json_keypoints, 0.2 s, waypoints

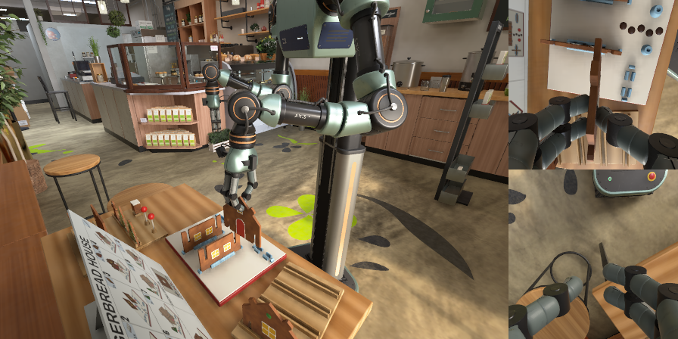R 389 -222 260, 0 0 -100, 0 100 0, 17, tips 0 -18 146, 12 17 147, -12 17 147. L 399 356 216, 8 4 -100, -85 -52 -9, 0, tips 0 9 145, 12 -9 146, -12 -9 147. Base. Camera 493 872 546, -22 -88 -42, -97 26 -2
{"right": {"points": [388.8, -222.1, 379.8, 388.6, -241.1, 259.9, 388.6, -203.6, 259.8], "thumb": [0.0, -17.9, 145.6], "index": [11.5, 16.6, 146.8], "middle": [-11.5, 16.6, 146.8]}, "left": {"points": [389.0, 351.8, 335.9, 389.9, 350.8, 215.5, 407.2, 361.5, 217.3], "thumb": [0.0, 8.6, 144.9], "index": [11.5, -9.1, 146.0], "middle": [-11.5, -8.7, 146.6]}, "base": [0.0, 0.0, 0.000]}

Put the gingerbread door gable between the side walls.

{"right": {"points": [388.6, -222.8, 379.6, 388.5, -241.7, 259.6, 388.5, -204.1, 259.6], "index": [11.5, 17.0, 146.9], "middle": [-11.5, 17.0, 146.9]}, "left": {"points": [409.1, 301.7, 341.9, 408.8, 300.6, 221.5, 426.6, 310.7, 223.1], "thumb": [0.0, -7.2, 137.1], "index": [11.5, 3.2, 140.6], "middle": [-11.5, 5.6, 140.3]}}
